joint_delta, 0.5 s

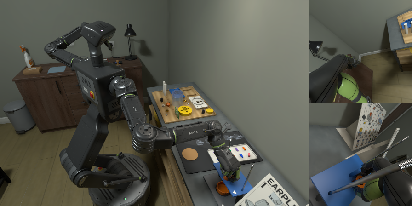R joints 104 118 -110 96 42 -78 82, 166 -747 125, -7 -6 -100, -11 -99 7, 19, tips 16 30 124, 23 65 125, 6 64 125, -10 43 56, -22 41 51. L joints 62 114 -34 111 109 -76 7, 312 482 386, 0 0 -100, -100 0 0, 96, tips 15 12 123, 21 -106 124, 4 -106 125, -13 -107 122, -28 -104 102. Torso joints 391. Base. Camera -376 -891 815, 56 62 -55, 73 -68 -3

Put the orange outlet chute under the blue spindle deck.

R500498488497498509508485t500507498i500499500m500494497r500500500l500500500 L499499501500500500501500 B500500500
